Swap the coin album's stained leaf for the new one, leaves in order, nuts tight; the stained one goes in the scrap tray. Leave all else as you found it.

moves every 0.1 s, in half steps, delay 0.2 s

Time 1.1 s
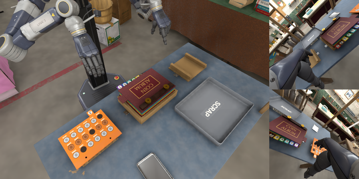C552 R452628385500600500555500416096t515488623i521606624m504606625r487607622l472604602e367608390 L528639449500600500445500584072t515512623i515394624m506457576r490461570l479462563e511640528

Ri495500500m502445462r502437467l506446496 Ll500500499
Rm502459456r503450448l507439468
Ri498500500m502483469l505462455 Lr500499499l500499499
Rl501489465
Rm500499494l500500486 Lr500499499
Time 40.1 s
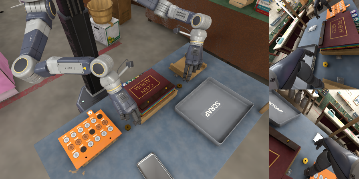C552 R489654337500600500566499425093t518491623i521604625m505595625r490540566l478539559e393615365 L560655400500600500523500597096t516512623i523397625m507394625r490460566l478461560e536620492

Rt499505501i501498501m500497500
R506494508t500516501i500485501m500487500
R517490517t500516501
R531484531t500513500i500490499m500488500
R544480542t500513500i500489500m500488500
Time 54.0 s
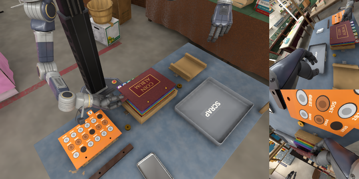C552 R479659361593474527524597511000t514541624i523555625m506557624r490540561l479540555e378658407 L583616416500600500524500597019t515470624i523436626m506436625r490460566l478461560e543594492

R500484502
R500472500i495477488r499501498l500501499
R498464502
R498466502
R498474500t508544469r500502499l500501499
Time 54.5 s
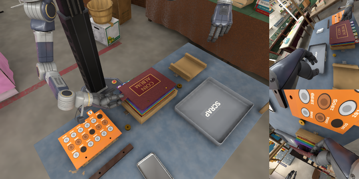C552 R480656362593475527523597511000t515541624i524555625m507557624r490540558l479540553e378657406 L583616416500600500524500597019t515470624i523436626m506436625r490460566l478461560e543594492

hold
R498496502
hold
hold
R509488512506498498500
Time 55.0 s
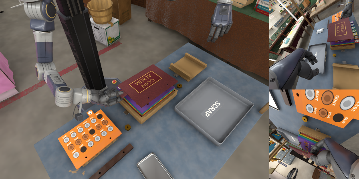C552 R480651361593474527523597511000t515541624i524555625m508558624r490542556l478541551e378657404 L583616416500600500524500597019t515470624i523436626m506436625r490460566l478461560e543594492

R523480525510496500500e503492484
R546478540510496502500
R565480553508496502500
R577488560504496500500
R581496562502496500500
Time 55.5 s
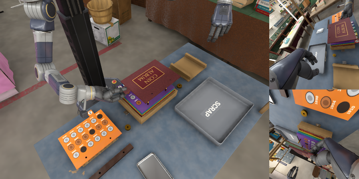C552 R485648366592474528522596517000t515541624i524555625m508558624r490543556l478542551e379656402 L583616416500600500524500597019t515470624i523436626m506436625r490460566l478461560e543594492

R583498560502496498500e537490474
R583498558502496498500t509544469m497477486e541486472
R581500558500496498500
R583500560500496498500
R583500560500496498500
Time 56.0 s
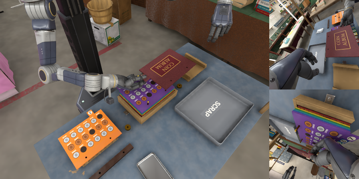C552 R508647383591474531521596520000t515541624i524555625m507558624r490543556l478542551e389654397 L583616416500600500524500597019t515470624i523436626m506436625r490460566l478461560e543594492

R583498558500496498500
R583500558500496498500e569474481
R581502556500496500500
R575514553
R564528551502500498500
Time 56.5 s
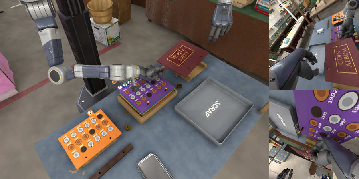C552 R532647400590474536520596520000t515541624i524555625m506557624r490543556l478542551e405649392 L583616416500600500524500597019t515470624i523436626m506436625r490460566l478461560e543594492

R552544546502500498500
R542560538500500500500
R529556525496500504500
R515546515492500510500
R504530506489500519500
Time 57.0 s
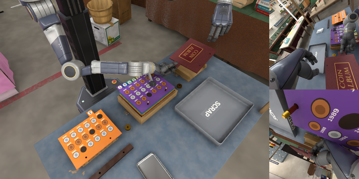C552 R549657413589475537519596521000t515541624i524555625m506557624r490543556l478542551e421646396 L583616416500600500524500597019t515470624i523436626m506436625r490460566l478461560e543594492

R496520500487500523500e521466475
R496508498487500525500t509544469m498478487e525460473
R496502500485500527500
R496502502485500527500
R498502502485502527500
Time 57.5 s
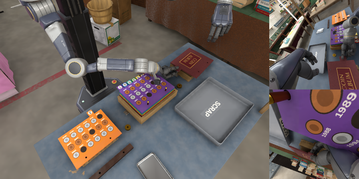C552 R552666415592496539500600510000t515541624i524555625m506557624r490543556l478542551e427639392 L583616416500600500524500597019t515470624i523436626m506436625r490460566l478461560e543594492

R498502500489502521500
R498500500493500514500t509542471i494475487m498477486
R496500500496500508500
hold
hold
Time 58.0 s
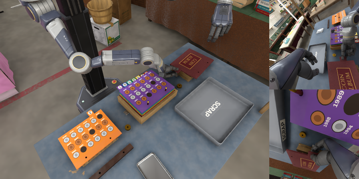C552 R552668415591520538479598498000t516543623i524556625m507558625r490543556l478542551e434630390 L583616416500600500524500597019t515470624i523436626m506436625r490460566l478461560e543594492

R496498500500500500500
R496498500498500502500t507533481i496479490m499482490
R498500502496500506500t502512495i499493497m500493497
R500502502494498510500t500499500i500501500m498500500
R502506504489498519500t499498500i499502500m496502500
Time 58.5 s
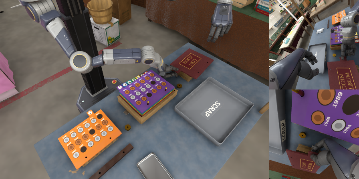C552 R552668415590523537477597496000t516543623i524557626m510558625r490543556l478542551e435629390 L583616416500600500524500597019t515470624i523436626m506436625r490460566l478461560e543594492

R504508504485498523500t499497500i499503500m499502500
R504508504483498525500t500496500i499503499m499503499
R500508502485498525500t500490501i500505500m499506500r500499502l500499501
R488504501489500519500t500491501i500505499r500498506l501498505
R474500499492500510500i501503500m501503500r500500505l500499504
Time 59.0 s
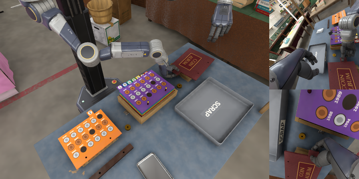C552 R553672416583544535459590484009t515539623i523562625m506563625r490543556l478541551e444622394 L583616416500600500524500597019t515470624i523436626m506436625r490460566l478461560e543594492

R466490496i501500500m501499500r500499503l500499503
R466480496t500498500m501497499r500500502l500500502e479498471
R474456497i500498500m500497500r500500502
R484432499r500500502l501500502
R488422501r500500502
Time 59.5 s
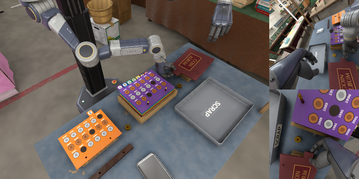C552 R546669415579551533453586480020t515530624i524565625m506565625r490541562l478540556e444620392 L583616416500600500524500597019t515470624i523436626m506436625r490460566l478461560e543594492

R486420497r500500502l500500502
R467432486502504496500r500500502e476482467
R445450473504506490500e448514456
R424464462505508488500r500499501e429566473
R412472454505510486500e420590492
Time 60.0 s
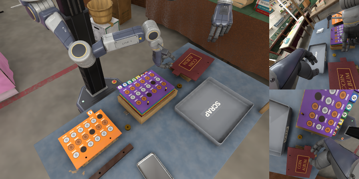C552 R541650413581549531454587482019t515530624i524564625m506564625r490541565l478540559e440614385 L583616416500600500524500597019t515470624i523436626m506436625r490460566l478461560e543594492

R410474450505510486500e414580496
R410476452505510486500
R410476452503510486500
R412478450503510486500 L494498502500504496500
R415482444504506490500e420530500 L490498504504512490500
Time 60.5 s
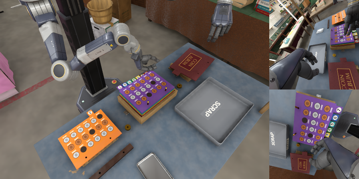C552 R517642399590536526465593490019t515530624i524564625m506564625r490540566l478540559e418632380 L583616416500600500524500597019t515470624i523436626m506436625r490460566l478461560e543594492

R419484436502504494500e426520497 L488498507507518484500
R423488432502502496500e432514501 L486498507507522478500
R425490429502500496500e438512505 L484500509507526476500
R425490429e444508505 L484500509509526478500
R425488429500502498500e448504504 L484498509509526478500
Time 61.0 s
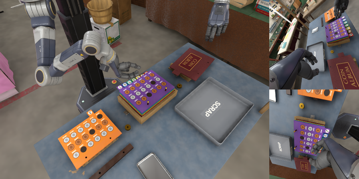C552 R495637382593529522472596494019t515530624i524564625m506564625r490540566l478540559e396640381 L581616418515599503537491592019t515470624i523436626m506436625r490460566l478461560e543594493

R424488427500502496500e452500504 L484498511509526476500
R424490427e456498504 L484500511507526476500
R425490429502500498500e460494502 L484500511507526478500
R427488429502502496500e462490498 L486500511509526478500
R427488429 L486500511509526478500
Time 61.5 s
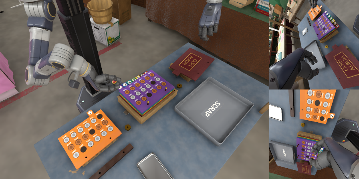C552 R475634362594526521475597494019t515530624i524564625m506564625r490540566l478540559e381642382 L579616420538593504555474579019t515470624i523436626m506436625r490460566l478461560e544594496

R424488427500502498500 L486500511509526478500
R425488429500502496500 L486500511507526478500
R425490429 L487500513507524478500
R427490431500500498500e471470485 L490500510507518482500
R431488433500502496500 L492500506503514488500
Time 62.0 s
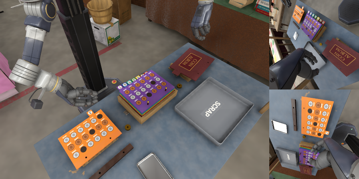C552 R454631342595522520478598495019t515530624i524564625m506564625r490540566l478540559e372639382 L576616422558582499565455561019t515470624i523436626m506436625r490460566l478461560e544595500

R443492447
R460494466
R481496483500500500500
L498498504500500500500
hold
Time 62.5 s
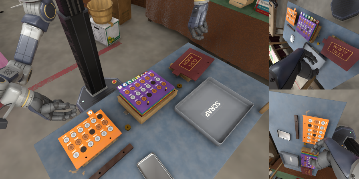C552 R439629327596520520480598496019t515530624i524564625m506564625r490540566l478540559e366632379 L575616423564577496566448555019t515470624i523436626m506436625r490460566l478461560e544595502

R500498504
L500500502
hold
B496500500
B485499500
B469498500
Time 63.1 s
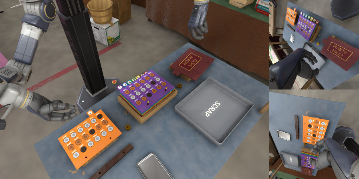C552 R439629327596520520480598496019t515530624i524564625m506564625r490540566l478540559e366632378 L575616423564577496566448555019t515470624i523436626m506436625r490460566l478461560e544595502

B455497500
B448497500
B446496501
B451496501
B461497500
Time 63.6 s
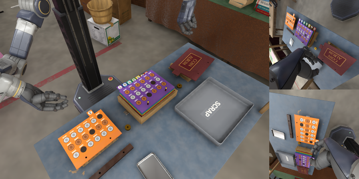C552 R426629340596520520480598496019t515530624i524564625m506564625r490540566l478540559e353632391 L562616437564577496566448555019t515470624i523436626m506436625r490460566l478461560e531595516

B476499500
B491500500
hold
hold
hold
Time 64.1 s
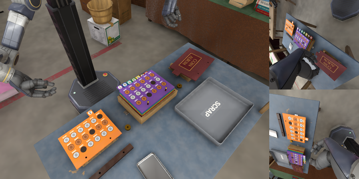C552 R413629353596520520480598496019t515530624i524564625m506564625r490540566l478540559e341632404 L549616450564577496566448555019t515470624i523436626m506436625r490460566l478461560e518595528

hold
L492492508
hold
hold
hold
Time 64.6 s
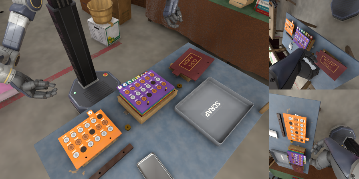C552 R414629352596520520480598496019t515530624i524564625m506564625r490540566l478540559e341632404 L550616449564577496566448555019t515470624i523436626m506436625r490460566l478461560e519595528

hold
L492506504502504494500
L486514505504510490500
L482526503505516484500
L478534503507520476500
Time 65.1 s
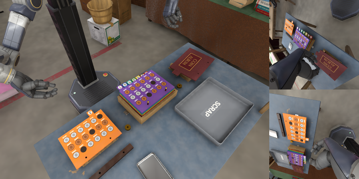C552 R414629352596520520480598496019t515530624i524564625m506564625r490540566l478540559e341632404 L549617449565576496566447554019t515470624i523436626m506436625r490460566l478461560e519596528

L474538503507524474500
L474540503507524474500
L474538503507524474500
L474538505509522474500
L474540505509522474500
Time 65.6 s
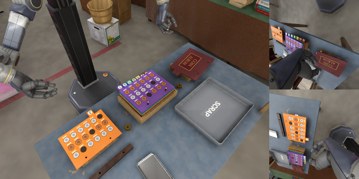C552 R414629352596520520480598496019t515530624i524564625m506564625r490540566l478540559e341632404 L544626449578561486561430537019t515470624i523436626m506436625r490460566l478461560e518602533

L476540503507524474500e497510520
L476538503507524476500e497510518
L476538505509524476500
L476540505509524474500
L476540505507524474500
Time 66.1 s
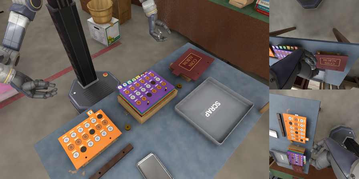C552 R414629352596520520480598496019t515530624i524564625m506564625r490540566l478540559e341632403 L538636449587541472547414519019t515470624i523436626m506436625r490460566l478461560e517606538

L476538505507522474500
L476538503509522474500
L476538503509524474500
L476538503507524476500
L472536497507520478500
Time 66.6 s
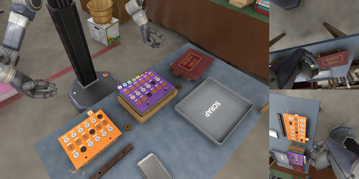C552 R414629352596520520480598496019t515530624i524564625m506564625r490540566l478540559e341632403 L532646449586522455526404504019t515470624i523436626m506436625r490460566l478461560e515610542

L463530486505518482500
L448522462504512490500
L435514443
L427510433502502500500
L425508431
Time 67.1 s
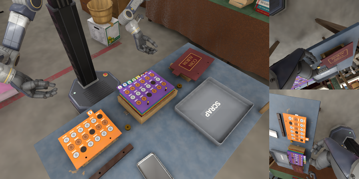C552 R414629352596520520480598496019t515530624i524564625m506564625r490540566l478540559e341632403 L522655444580509440508400495019t515470624i523436626m506436625r490460566l478461560e515614537

L425508431
L425508431
L425508431500502500500
L425508431
L425508431
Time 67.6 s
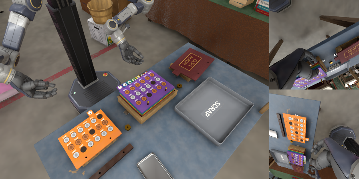C552 R414629352596520520480598496019t515530624i524564625m506564625r490540566l478540559e341632403 L501657424579510440508400494019t515470624i523436626m506436625r490460566l478461560e509620508

L425508431
L425508431500504502500
L425508431
L431506431e431488433
L441506435e433484441
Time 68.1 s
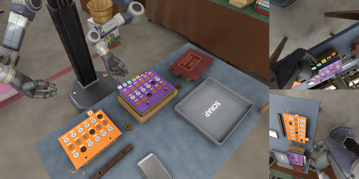C552 R414629352596520520480598496019t515530624i524564625m506564625r490540566l478540559e341632403 L481660404579510439508401493019t515470624i523436626m506436625r490460566l478461560e493622484

L471506443
L504504452
L524500463
L529500471
L523498481
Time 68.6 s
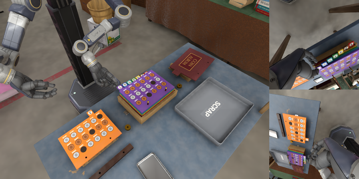C552 R414629352596520520480598496019t515530624i524564625m506564625r490540566l478540559e341632404 L469662387578511439508401493019t515470624i523436626m506436625r490460566l478461560e478619471

L514498489
L506498496
L502498500
hold
hold
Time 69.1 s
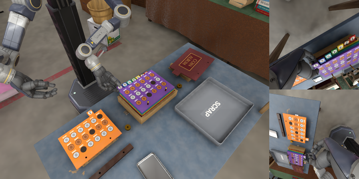C552 R414629352596520520480598496019t515530624i524564625m506564625r490540566l478540559e341632404 L474663381578511438508401493019t515470624i523436626m506436625r490460566l478461560e477618470

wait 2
L502500506t500495500i500506500m500505500
hold
L502500506500502494500t500495500i500506500m500505500
L500498504499502488500t500496500m500505500
L500496502499500482500t500496500i500501499m500505500
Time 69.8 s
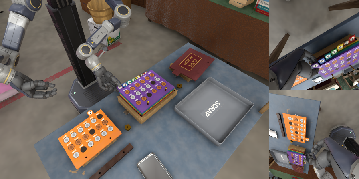C552 R414629352596520520480598496019t515530624i524564625m506564625r490540566l478540559e341632404 L475663381578511438508401493012t515467624i523440626m506440625r490460566l478461560e478618470

L500496502499500476500t500496500m500505500
L500496502497500472500t500496500m500501500
L500498502495498472500t500495500
L500498502495498472500t502483493i499508497m499509495r500500499l501500499
L500496504495498472500t504467482i497517493m498519490r500500497l501500497
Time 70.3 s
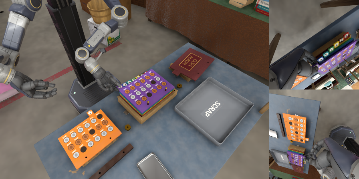C552 R414629352596520520480598496019t515530624i524564625m506564625r490540566l478540559e341632404 L475662381578495438489401494003t515462625i524442625m507445626r490460566l478461560e474619468

L500496504497500478500t507456469i495525487m498525484
L500496502497500486500t506457470i495524488m498523485r500500497l501500497
Lt505456470m497523485r500500497l501499497
hold
Lr500500497l500500498
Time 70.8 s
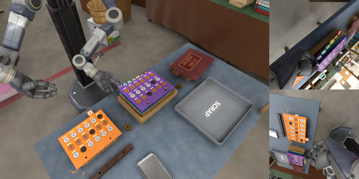C552 R414629352596520520480598496019t515530624i524564625m506564625r490540566l478540559e341632404 L475661381576477439469405497000t517459624i524443625m506447625r490460563l479461557e467620466

Lr500499497l500500498
L500496504500500498500
L500490504502500496500t504457471r500499498l500499498
L502480504504498494500
L502468502506498494500
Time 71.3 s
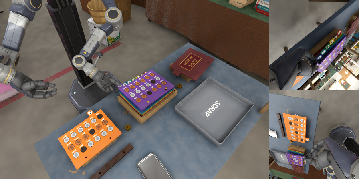C552 R414629352596520520480598496019t515530624i524564625m506564625r490540566l478540559e341632404 L475661381576477439469405497000t518459624i524443625m507447625r490459559l479460553e467620466

L500458502506498494500t503457470m498522486r500499499l500499499
L500462504504498494500
L500472504
L500486504502500498500t503457471r499499499
hold
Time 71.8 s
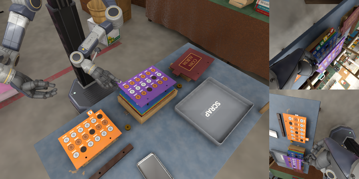C552 R414629352596520520480598496019t515530624i524564625m506564625r490540566l478540559e341632404 L475653381576476439465407492000t517459624i524443625m506447625r490458557l478459551e468617465

L500496502500500496500
hold
hold
L500498504
hold
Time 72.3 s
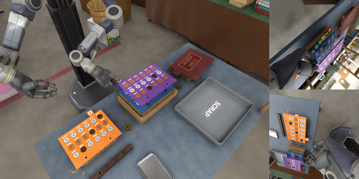C552 R414629352596520520480598496019t515530624i524564625m506564625r490540566l478540559e341632404 L475651381575476439464407491000t517459624i523443625m506447625r490458556l478458551e468616464

L502498504t502457471r500499499
L502498504
hold
L500498504
hold
